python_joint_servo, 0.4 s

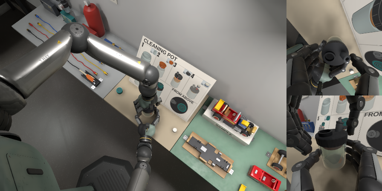R joints 9 -4 -39 53 -13 21 86, 525 194 41, 62 78 -11, 78 -62 0, 62, tips 0 -43 145, 23 36 147, 0 36 147, -23 36 147. L joints 78 33 -107 87 -67 -9 -52, 525 199 92, 0 1 -100, 96 -26 0, 83, tips 0 51 145, 23 -49 147, 0 -49 147, -23 -49 147. Torso joints 937. Camera 346 -81 999, 20 35 -92, 84 -54 -3
right.servo_j([0.160, -0.077, -0.687, 0.933, -0.226, 0.359, 1.505])
right.gripper.move(0.062)
right.move_thumb(0.000, -0.043, 0.145)
right.move_index(0.023, 0.036, 0.147)
right.move_middle(0.000, 0.036, 0.147)
right.move_ring(-0.023, 0.036, 0.147)
left.servo_j([1.363, 0.583, -1.860, 1.522, -1.163, -0.159, -0.905])
left.gripper.move(0.083)
left.move_thumb(0.000, 0.051, 0.145)
left.move_index(0.023, -0.049, 0.147)
left.move_middle(0.000, -0.049, 0.147)
left.move_ring(-0.023, -0.049, 0.147)
torso.move(0.937)

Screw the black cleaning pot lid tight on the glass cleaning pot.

right.servo_j([0.161, -0.079, -0.688, 0.927, -0.226, 0.359, 1.504])
right.gripper.move(0.047)
right.move_thumb(0.000, -0.015, 0.139)
right.move_index(0.023, 0.020, 0.144)
right.move_middle(0.000, 0.020, 0.144)
right.move_ring(-0.023, 0.020, 0.144)
left.servo_j([1.268, 0.592, -1.706, 1.490, -1.249, -0.233, -0.127])
left.gripper.move(0.082)
left.move_index(0.023, -0.050, 0.147)
left.move_ring(-0.023, -0.050, 0.147)
